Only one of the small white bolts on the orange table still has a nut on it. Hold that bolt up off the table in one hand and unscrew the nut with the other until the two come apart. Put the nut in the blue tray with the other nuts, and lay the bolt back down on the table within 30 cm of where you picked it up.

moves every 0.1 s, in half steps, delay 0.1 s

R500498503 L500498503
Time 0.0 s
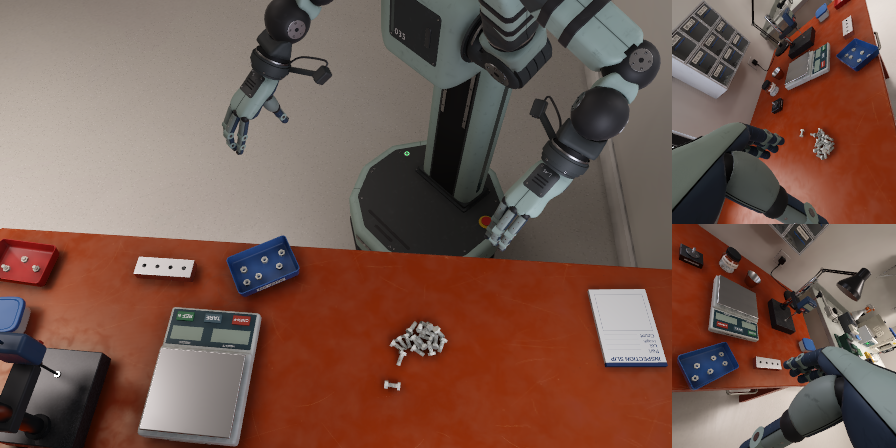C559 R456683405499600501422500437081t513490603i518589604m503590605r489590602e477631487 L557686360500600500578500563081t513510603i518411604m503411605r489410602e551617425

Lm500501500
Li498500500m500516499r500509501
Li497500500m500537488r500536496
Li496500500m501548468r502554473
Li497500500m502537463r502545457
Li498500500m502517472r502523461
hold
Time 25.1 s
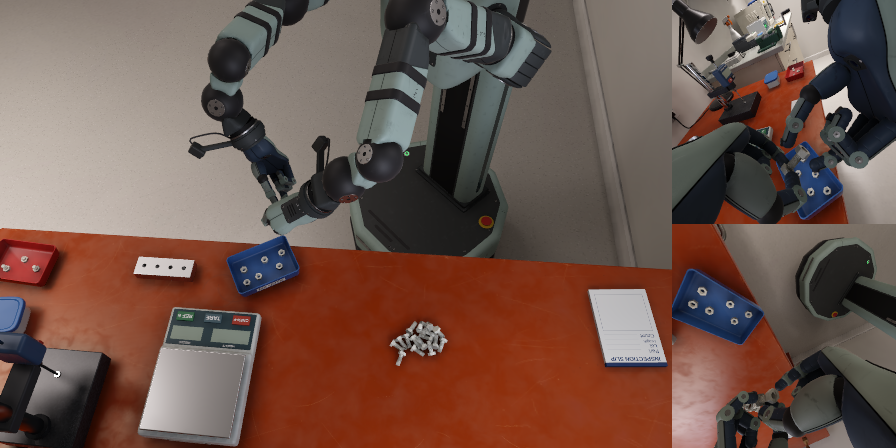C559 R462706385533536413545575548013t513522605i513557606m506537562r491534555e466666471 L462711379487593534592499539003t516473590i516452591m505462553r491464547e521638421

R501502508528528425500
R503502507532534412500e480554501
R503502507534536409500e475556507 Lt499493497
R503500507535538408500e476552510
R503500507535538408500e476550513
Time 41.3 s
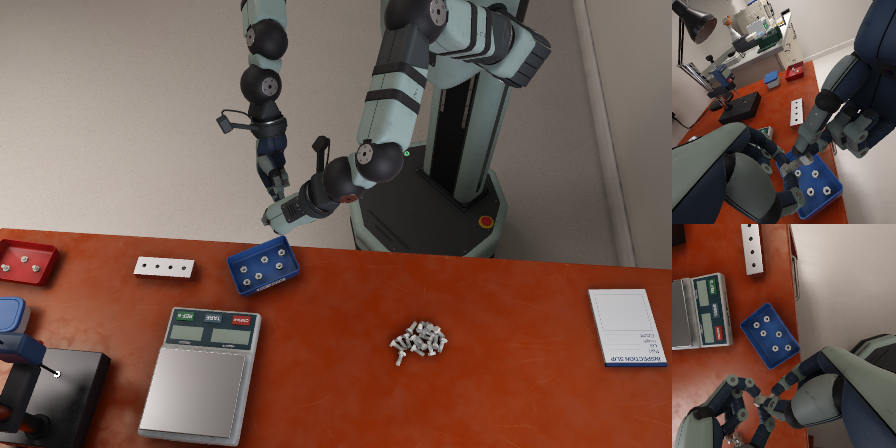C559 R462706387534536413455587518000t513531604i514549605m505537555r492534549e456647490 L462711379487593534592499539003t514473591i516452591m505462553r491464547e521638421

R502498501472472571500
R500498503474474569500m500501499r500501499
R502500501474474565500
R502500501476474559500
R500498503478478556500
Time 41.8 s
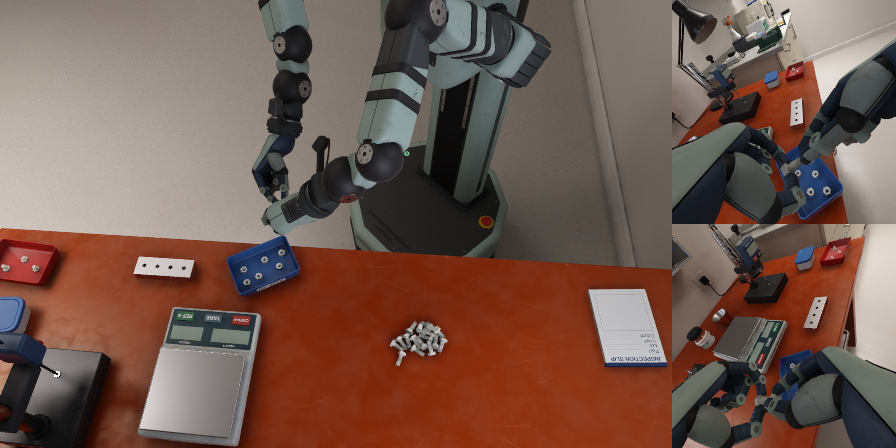C559 R462707387534536413411541482000t512531604i514549605m505538553r492536547e458643491 L462711379487593534592499539003t514473591i516452591m505462553r491464547e521638421

R500498503479480554500
R502498501479480551500
R502498501480478550500
R502498501480478550500
R502498501480478550500
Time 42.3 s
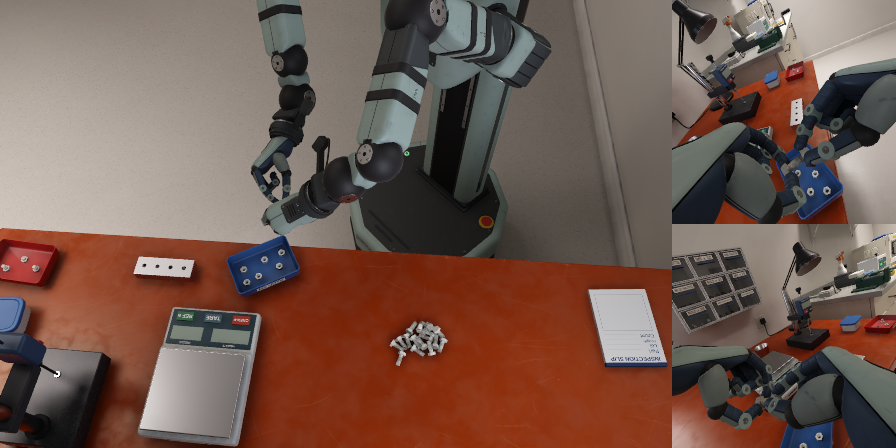C559 R462707387534536413409489460000t512531604i514549605m505538553r492536547e460645488 L462711379487593534592499539003t515473590i516452591m505462553r491464547e521638421

R502498501479480551500
R503496502479480551500
R504496501480478550500e515542457
R504498501480478550500e484560474
R502500504480478550500e464568489
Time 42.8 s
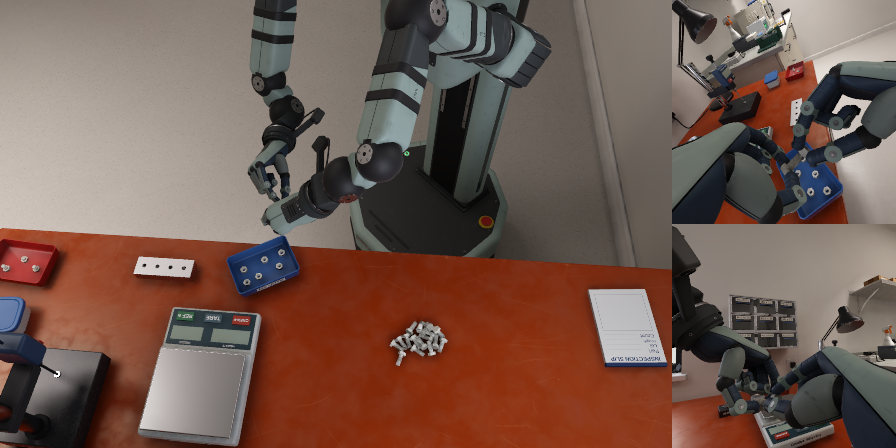C559 R462706386534536413435442451000t512531604i514549605m505538553r492536547e464653478 L462711379487593534592499539003t516472590i516452591m505462553r491464547e521638421

R501498506480478550500e456570501
R502498504479478551500e454568510
R502498504479480551500e455568515
R500498503480480550500t502507498e460560519
R500500503480480550500e469556517
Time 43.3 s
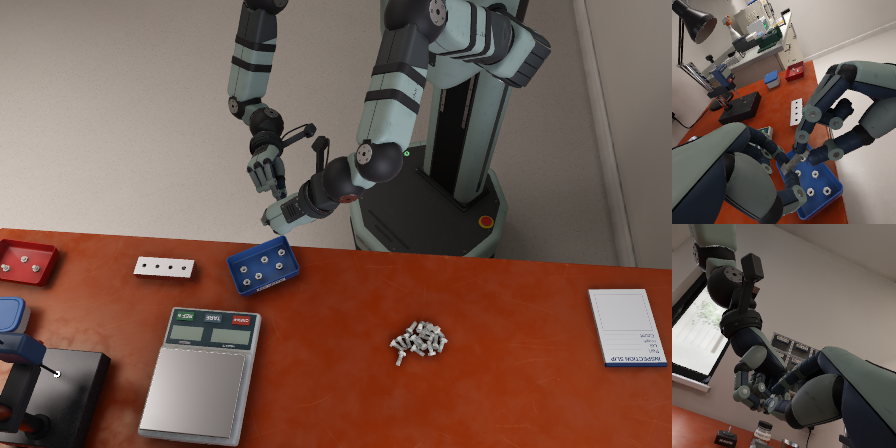C559 R462706387534536413480412456000t512531604i514549605m505538553r492536547e453669481 L462711379487593534592499539003t516472590i516452591m505462553r491464547e521638421

R499500504480480550500e474554516
R500498503482480551500e477552516
R502498504482480551500e483550510
R502500504481480548500e492552504
R502500504481480548500e497554500 Le500504497
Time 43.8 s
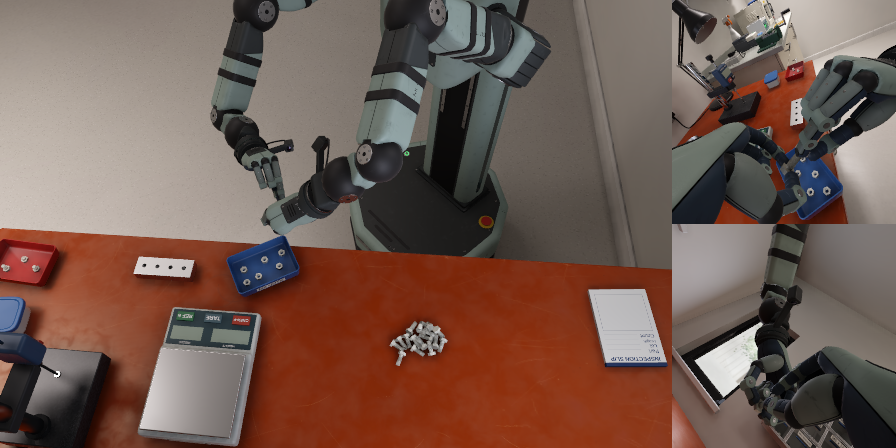C559 R462706387534536413532409475000t513531604i514549605m505538553r492536547e448682484 L462711379487593534592499539003t516472590i516452591m505462553r491464547e521638421

R502500504483480549500e506554499
R503498502483480549500e512560494
R503500502483480549500e523566484
R502502504483480549500e528558478
R502500504483480549500
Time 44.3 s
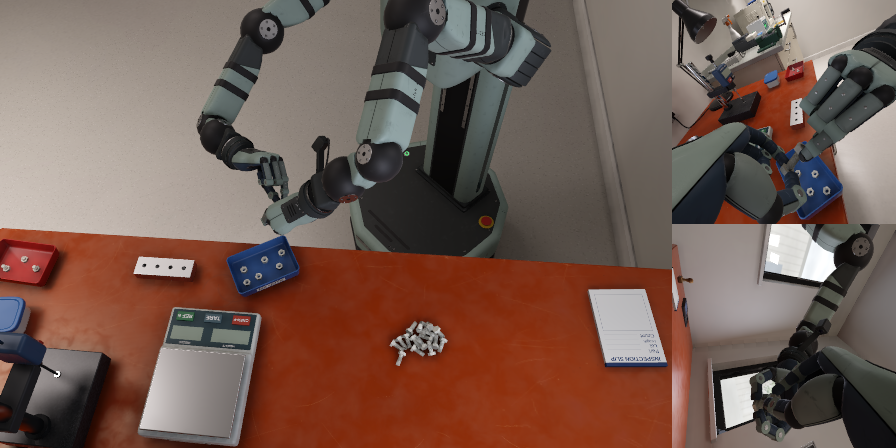C559 R462706386534536413573431500000t513531604i514549605m505538553r492536547e452696481 L462712379487593534592499539003t516472590i516452591m505462553r491464547e521638421

R503500507483480549500
R504498505483480549500
R504496505483480549500
R504496505481478552500
R504496505479474558500
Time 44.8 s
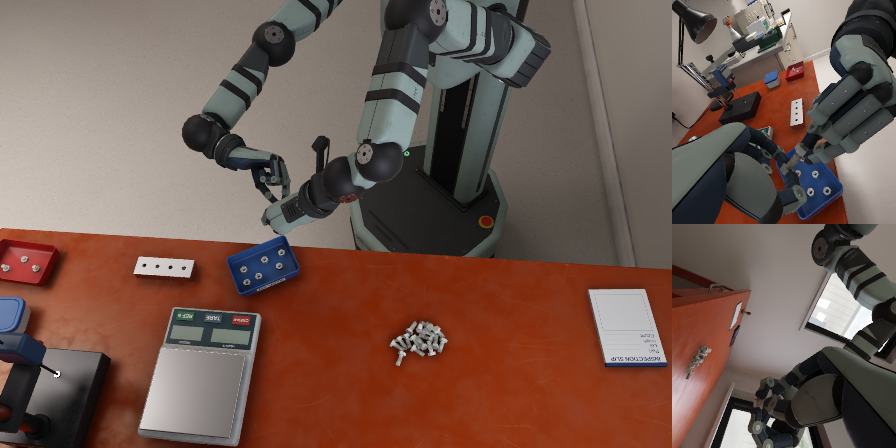C559 R461707386534536413593474525000t513531604i514548605m505538553r492536547e456694477 L462711379487593534592499539003t516472590i516452591m505462553r491464547e521638421

R504496508474472569500
R504496508468468580500
R503494507467464589500e512454489
R501494506466462594500
R503496507474470572500
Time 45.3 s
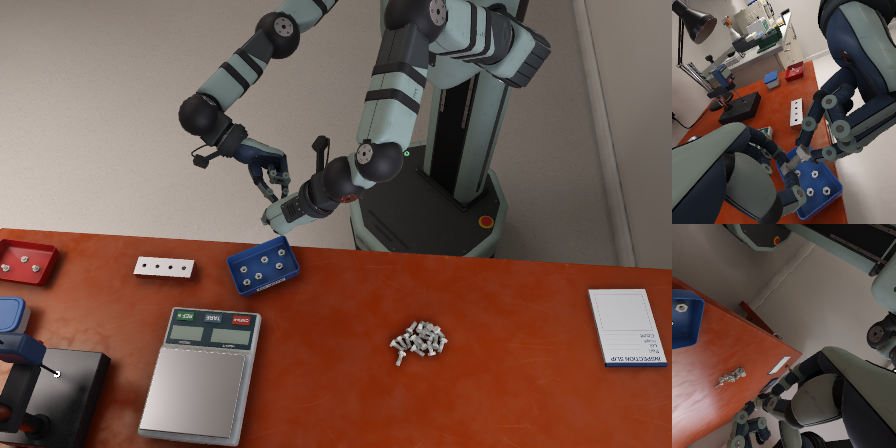C559 R461706387533536413572550548000t514534604i514544604m505538553r492536547e460684472 L462711379487593534592499539003t515472590i516452591m505462553r491464547e521638421

R505496506487486532500t499505498
R502498504498496506500t498497501i499504502m500499510r500498508
Rt499501501i500501502
Rt499501501i500499501m500499508
Rt499503501i500496500
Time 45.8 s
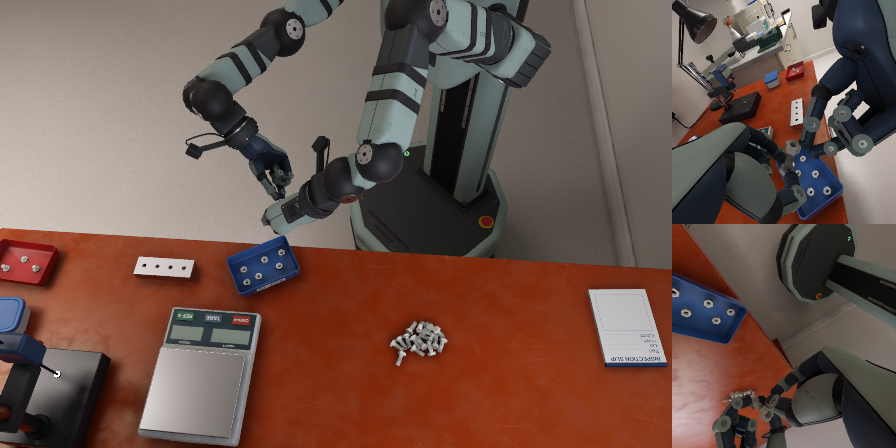C559 R461706387534536413552569550000t513535604i514546606m505537562r492534555e462684471 L462711379487593534592499539002t516472590i516452592m505462553r491464547e521638421

R499496509t500502499i500496498 L504500498
R495494514t500504498i501494498m500500498r500500499e488492506 L506502492
R496496512t500505498i501493498m500500497r500500498e490492508
Re493496503
R502498504m500500497r500500498
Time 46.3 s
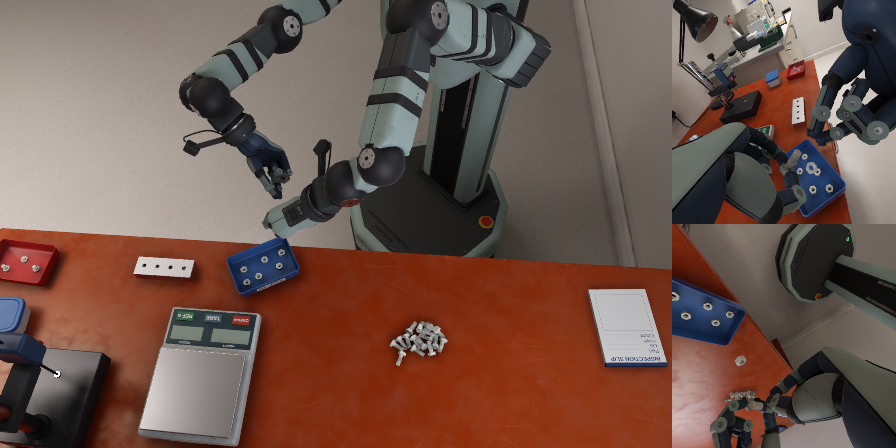C559 R460705388534536413552569550000t512535604i514544606m505537560r492534554e460682472 L463712377487593534592498539002t516472590i516452592m505462553r491464547e521639420

Rt501505499r500500498
Rr500501498
Ri501496498m500500499
hold
hold
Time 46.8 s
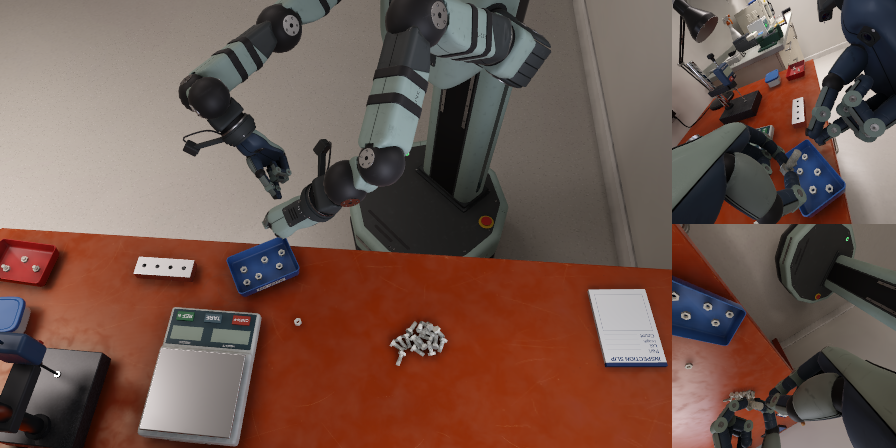C559 R460705388534536413552569550000t512535605i514543605m505537558r492535551e460682472 L463712378487593534592499539002t516472590i516452592m505462553r491464547e521639420

hold
Ri501495499
hold
R501498506t500504498 L502500501
R498496513501502498500 L500504493494500498500
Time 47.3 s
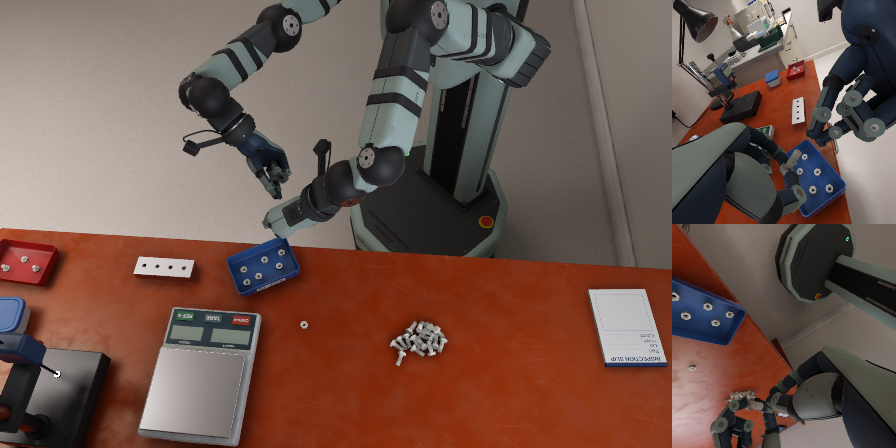C559 R460705388534536413552569550000t513536605i515544606m505537557r492535551e460682472 L463712378487593534592499539002t516472590i516452592m505462553r491464547e521639419

R492490521501502496500t500503498i500496498e484488513 L499512480488502496500
R486484534501502491500t500504498e474478523 L499522463480504493500
R481482541502504490500e472478527 L501532447472504491500
R485486536503504492500i501496499e478484521 L500538441468504490500
R491490528505506486500i501496499e481488521 L500540437466504489500t502493497i501507496
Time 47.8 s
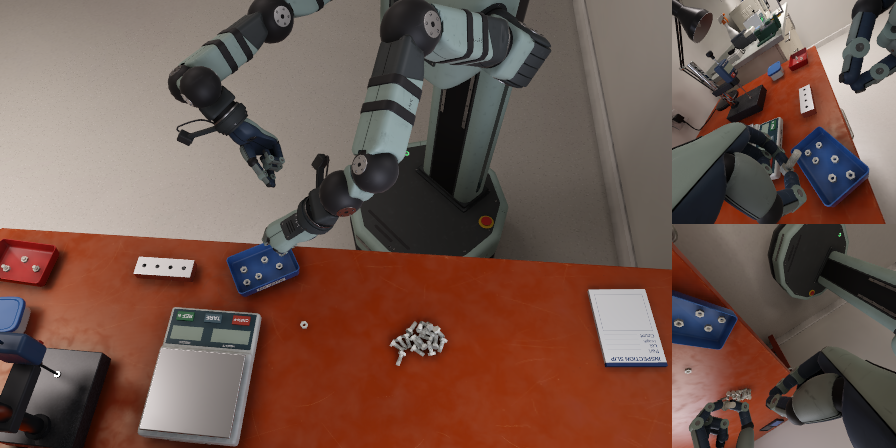C559 R456702395534536413558565549000t512535604i514544605m505537557r492535551e455677477 L463718367494598517593500536002t516472590i516452592m505462553r491464547e517645418

R497494515516518455500e471494531 L500540437466506489500
R500498507528532425500e464512541 L500540437465506490500
R503502507533536411500 L500540437464504489500
R502500504534538406500 L500540437465504488500
R502500504535538408500 L500540437466506489500
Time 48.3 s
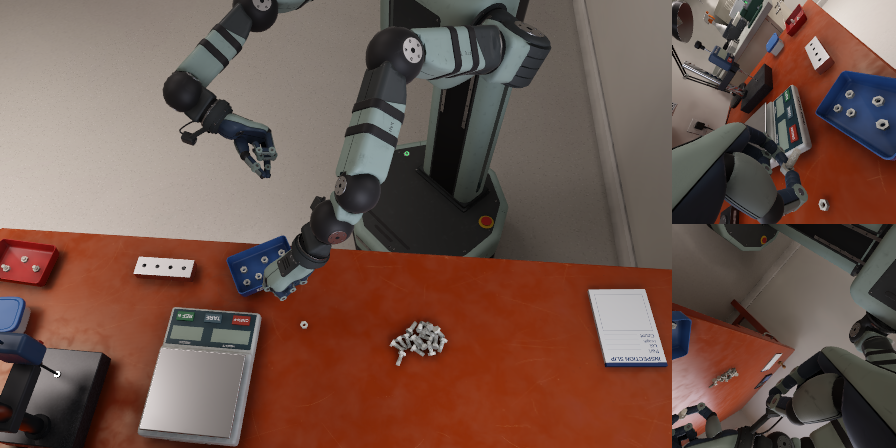C559 R455701397534536413592508539000t512535604i515544606m505537557r492535551e445682488 L462730347505599484595500532003t517472590i516452591m505462553r491464547e512656415

R504500505534538409500 L502542438468506490500
R505498503532538408500 L502542448470504491500
R505498503532538408500i501497499 L504544463476502493500
R505498503535538408500t501503499 L504546483485502497500
R503498502535538408500 L507544500
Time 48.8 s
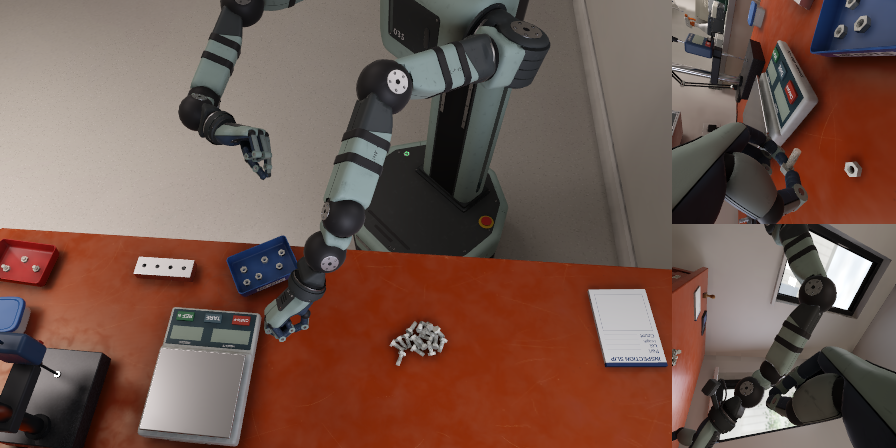C559 R455701398534536413566425494000t512535604i515544606m505537557r492535551e437685503 L462742332512591459596500528003t517472590i516452591m505462553r491464547e509669413

R503498502532538408500 L505538506498500499500
R502498501532540408500 L504528505
R502498501535540408500 L502516504
R502500501532536415500 L503508502
R502498501519522448500 L503504502
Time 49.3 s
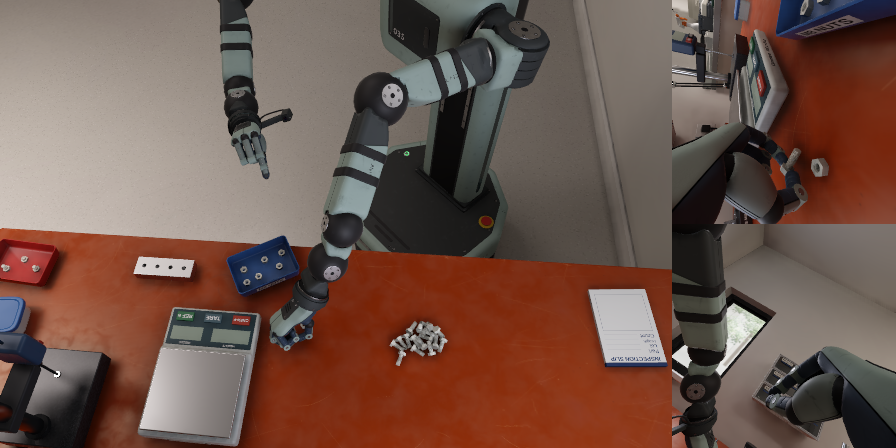C559 R455701398534536413477414455000t513535604i515544606m505537557r492535551e433686514 L463750333512590458596499527003t517472590i516452591m505462553r491464547e508673413

hold
hold
hold
hold
hold
